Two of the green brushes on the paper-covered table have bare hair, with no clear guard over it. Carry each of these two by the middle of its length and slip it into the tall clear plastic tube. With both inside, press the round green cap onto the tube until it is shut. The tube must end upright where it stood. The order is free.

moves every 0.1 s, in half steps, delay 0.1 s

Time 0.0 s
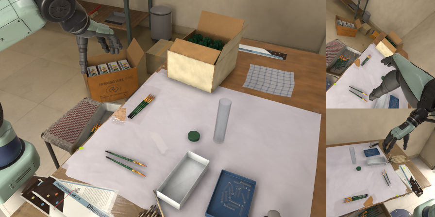C541 R453601419500600500543500590096t515488623i521606624m504606625r487607622l472604602e366579346

hold
Rm500498500
Ri498500500m500481499r500489501l500498501
Ri496500500m500456485r500458494l502476507
Ri495500500m502445462r502437467l506446496
Rm502460457r503450448l507439468
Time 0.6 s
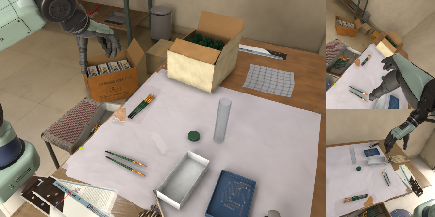C541 R453601419500600500543500590080t515488623i517606624m504560609r488562613l474576609e366579346

Ri498500500m502483470l505462455
Rm501496487l501489465
Rm500499494l500500486
Rt500501500i500499500m500500495r500501495l500501494
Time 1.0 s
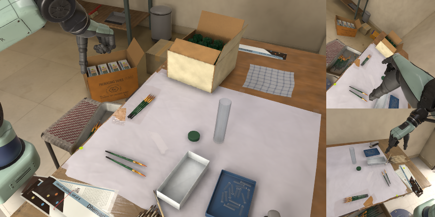C541 R453601419500600500543500590072t515488623i515605624m506544578r490539571l478538564e366579346

R503512500t500512501i500489501
R508532497t500514501i500487501
R514558502t500513499i500485495
R519578509t500511493i500486487
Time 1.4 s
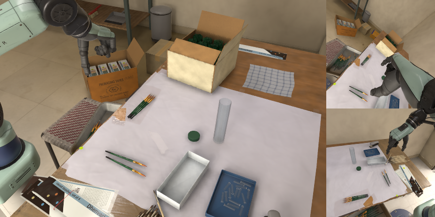C541 R454604419500600500543500590053t515500624i516593625m506544574r490540566l478539560e366580345

R521596516t500511487i500494492
R522612517t500503494i500497492
R522622508500502500500t500503494i500498496
R520628496500506500500t500503497i500497498e517532478
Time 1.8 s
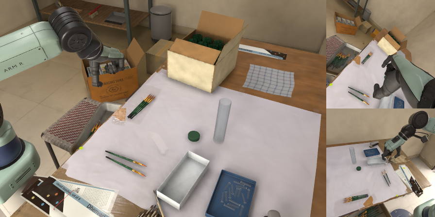C541 R457622421500600500543500590037t515511615i516582613m506544574r490540566l478539560e369583343

R518628479501508498500t500509496i500493499m500500498r500500498l500501498
R516626466501510498500t500502500i500498499m500499500r500500499l500501500
R514622454500510497500t500505500i501494498m500500498r500500498l501501498
R513620445498508499500t500497498i500504499m500500501r500500501l501500501
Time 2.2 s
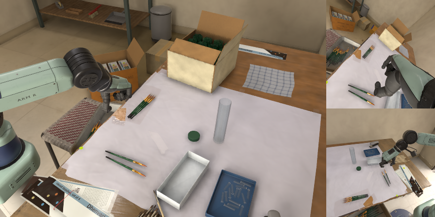C541 R461645417499600500547500588029t515516612i516577611m506543573r490540565l478539559e372589339

R512616441498506499500
R511614435500504500500t500496498i499505500
R510612434
R510612434
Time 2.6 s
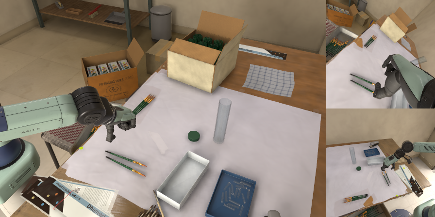C541 R463669405499600500551500586033t515514609i515580610m506543574r490540566l479539560e372599331

R507604440
R505594449
R503578463
R502564473
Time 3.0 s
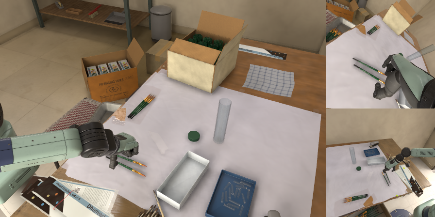C541 R464687395500600500551500586033t516513609i515580610m506543574r490540566l479539560e372609327

R500542484
R501522493
hold
hold
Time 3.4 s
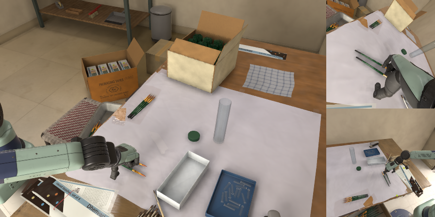C541 R464692393500600500551500586033t516513609i515580610m506543574r490540566l479539560e373612326

hold
R500500500
R498504499
R498510499
R500512497498502499500
R501514498
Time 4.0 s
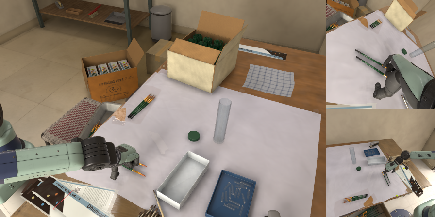C541 R464693393500600500551500586033t516513609i515580610m506543574r490540566l479539560e373612325

R500514500
R500514500
R500514500
R500514500
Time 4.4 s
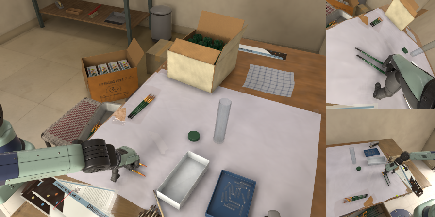C541 R464695393500600499551500586033t516513609i515580610m506543574r490540566l479539560e373613325

R500512500
R500512500
R500510500
R500512500
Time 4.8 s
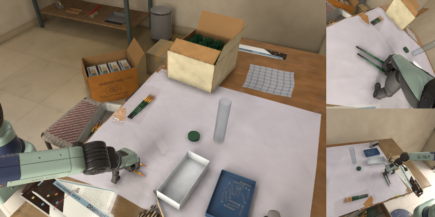C541 R465698393500600499551500586033t516513609i515580610m506543574r490540566l479539560e374614325

R500500500
hold
hold
Ri500500501
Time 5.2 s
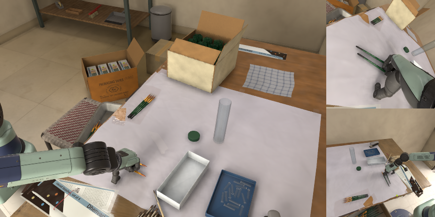C541 R465698393500600500551500586033t515513609i515580610m506543574r490540566l479539560e374614325

hold
R498500499
R498500499i500501501
R498498499
R500498500t500501499i500499500
Rt500504499i500496499m500500499r500500499l500500499
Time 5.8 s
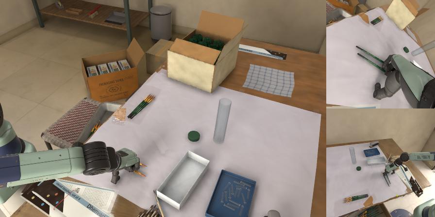C541 R464698393500600499551500586034t515513609i515581611m506543574r490540566l479539560e374614325

Rt500506499i501494498m500500497r500500497l500500497
Rt500500499i500500498m500500499r500500499l500500499
Rt500500499i500501500m500500501r500500501l500500501
Rt500498499i500503499m500500502
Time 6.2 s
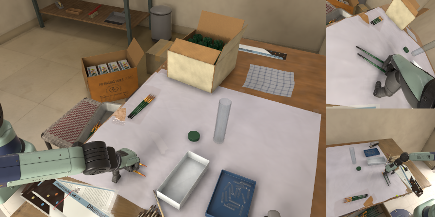C541 R464697393500600499551500586029t515516608i516578609m506543573r490540565l479539558e374614325

Rt500501500i500499500
R500502500t500500499i500500498m500500501
Rt501504499i501496499
R500504500t501505499
R500504500i501495500
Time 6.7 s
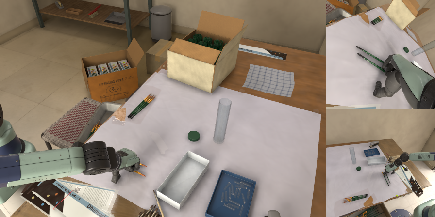C541 R464698393500600499551500586025t516519606i517575608m506543574r490540566l479539559e374614325

R500504500t500503500i500495500
R500504500i500495500
Rt500502500i500495500
R500504500t501508500i500495500
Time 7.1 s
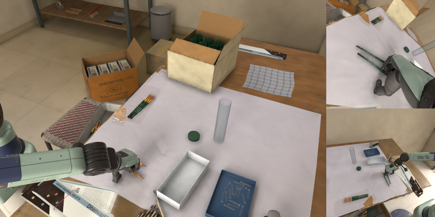C541 R464698393500600499551500586019t516522606i517570608m506543574r490540566l479539559e374614325

Rt501503500i501495500
R500504500t501502500i501495500
Rt501501500i501495500
Rt500502500i500495500
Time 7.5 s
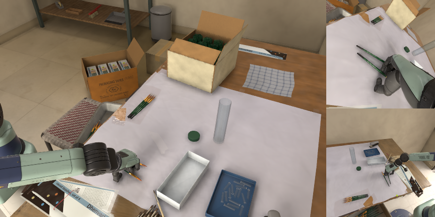C541 R465699393500600499551500586012t517527606i518564607m506543574r490540566l479539559e374614325

Rt500504500i500496501
Rt500504500i500496501
Rt500504500i500496501
Rt500504500i501495500
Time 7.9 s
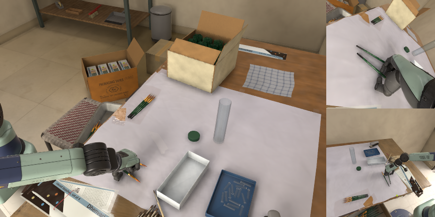C541 R465699393500600500551500586006t517531607i518560608m506543574r490540566l479539559e374614325

Rt500504500i501495500
Ri501495500
Rt500503500i500496500
Rt500499499i499500500
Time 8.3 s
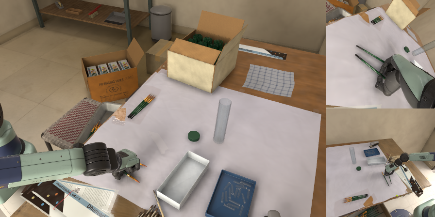C541 R465699393500600500551500586000t517535607i519555608m506543574r490540566l479539559e374614325

Rt500502498i500498499m500500498r500500499l500500499
Rt501503497i501497498m500500497r500500497l500500497
Rm500500497l501500497
Rt501504499i501496499m500500497r500500497
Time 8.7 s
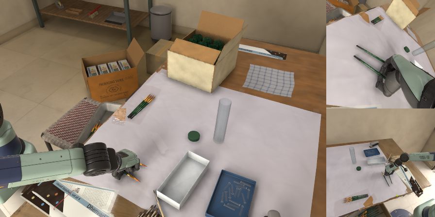C541 R465699393500600499551500586000t518535605i519554607m506543572r490540563l479539557e374614325

Rm500500497r500500497l501501498
Rt500504499i500496499m500500497l500500498
Rm500500497r500500497l500500498
R500500500m500500497r500500497l500500498
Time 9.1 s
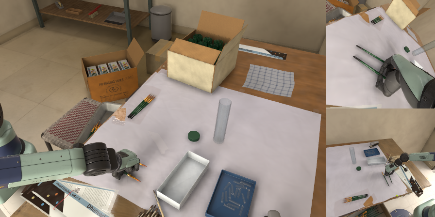C541 R464699393500600499551500586000t518536606i519553607m506544568r490540561l479540555e374614325

R504492498
R508478497i501496498m500500497r500501498l500501498
R517460499497502495500
R525446498491502489500
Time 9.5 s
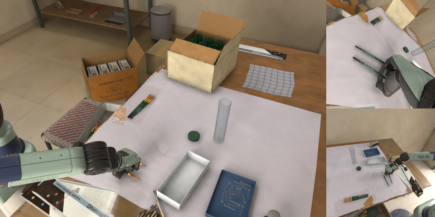C541 R466695393501600499552500586000t517536606i519553608m506544564r491541558l479541552e374613326

R540432497485506484500m500501498r499501499l500501499
R552420498479508479500
R567412500473510473500
R577408503470510471500i501495497r500501499
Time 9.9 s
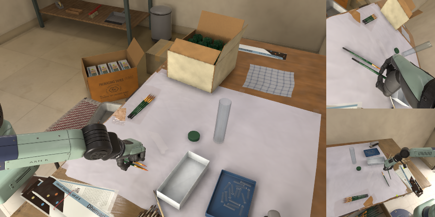C541 R475682392513598487556504583000t517536606i519553608m506545563r490542557l478542551e375599333

R583406506468510470500
R584408507467512468500
R586410511467512468500
R586412514468512467500
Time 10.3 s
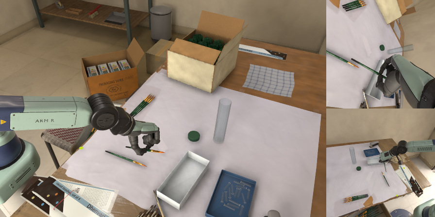C541 R489667392527591468562509578000t517536606i520553608m506545562r490542556l478542551e379585344

R586412520468510467500
R587412523468510467500
R587414528467510468500
R587416531467512468500e540470594
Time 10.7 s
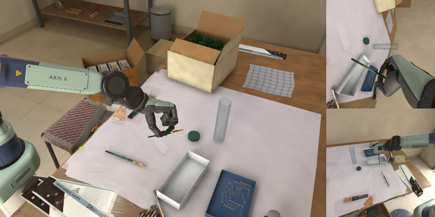C541 R505651395541576450569511572000t517536606i520553608m506545562r490542556l478542551e384570365

R586416538468512467500e548494561
R586418541467512465500e560516531
R585420548467512465500e569524531
R586424554465512467500e580538527
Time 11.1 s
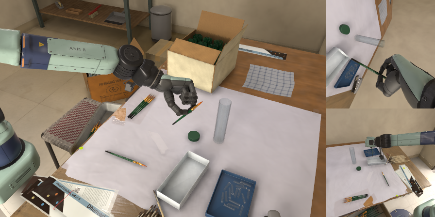C541 R521635401550555433576510565000t517536606i520553608m506545562r490542556l478542551e393567378

R585430561465512467500e587544534
R585438567467512468500e594554542
R584450574468510467500e600564547
R581464574468510470500e597568559
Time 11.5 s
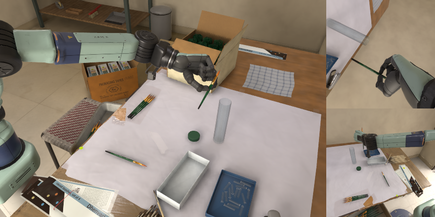C541 R536621412553530421582507557000t517536606i520553608m506545562r490542556l478542551e407574384

R574484570471510472500e592576559
R565500559474508475500e583578554
R551518545480508480500e567570545
R539524529483506486500
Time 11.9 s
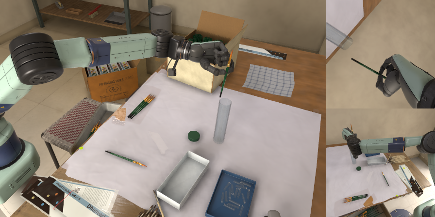C541 R549616423552507415585502552000t517536606i520553608m506545562r490542556l478542551e424587395

R522520517
hold
Rt501504499
hold
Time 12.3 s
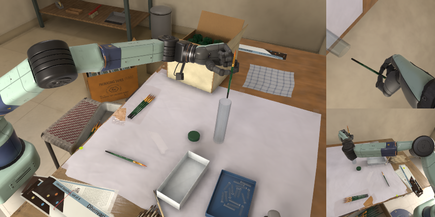C541 R553619427550500413587500550000t517536606i520553608m506545562r490542556l478542551e430594400

hold
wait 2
R501502498
hold
R500500497
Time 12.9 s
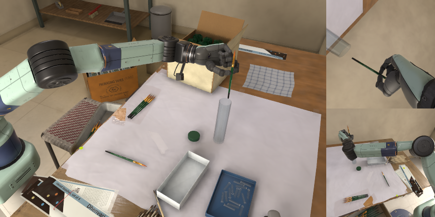C541 R553619426550500413587500550000t518536606i520553608m506545562r490542556l478542551e430594400

hold
hold
hold
R500510506
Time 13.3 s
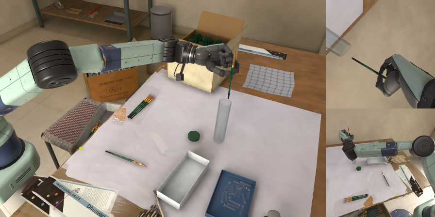C541 R553619426550500413587500550000t518536606i520553608m506545562r490542556l478542551e430594399

R498520511
R498534514
R498546509498500499500
R500560503
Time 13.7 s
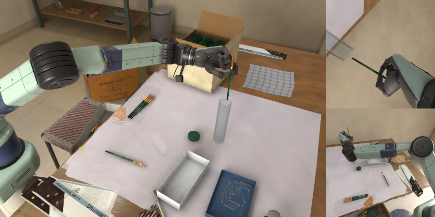C541 R553624428550500413587500550000t518536606i520553608m506545562r490542556l478542551e431596400

R500568500
R500572500
R500572497
R500564497
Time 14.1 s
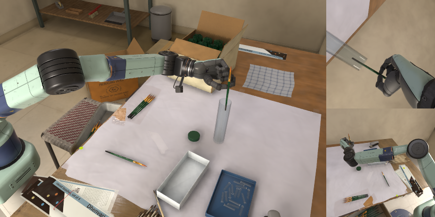C541 R553636428550499413587500550000t518536606i520553608m506545562r490542556l478542551e434601400

R500556497
R500542500
R500532500t501503499
R500516500t500501500i500499499
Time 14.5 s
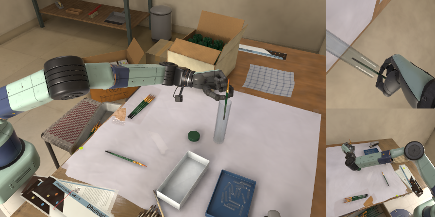C541 R553645428550499413587500550000t518536606i520553608m506545562r490542556l478542551e436605400

Rt500499500i500501500
Rt500497500i500503500
Rt500495500i500505500
Rt500493501i499510500m500499505r500500503l500499501
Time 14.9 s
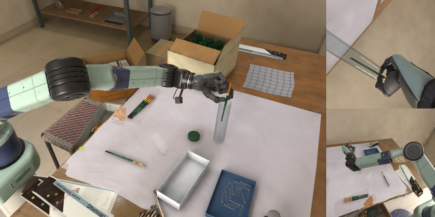C541 R553646427550499413587500550001t518534606i520555608m506545562r490542556l478542551e436605400

Rt500497500m500498507r500499504l500498505
Ri499505500m500499509r500500505l500499504
Ri499501500m500500506r500500504l500499503
Ri499500500m500501504r500500503l500500502
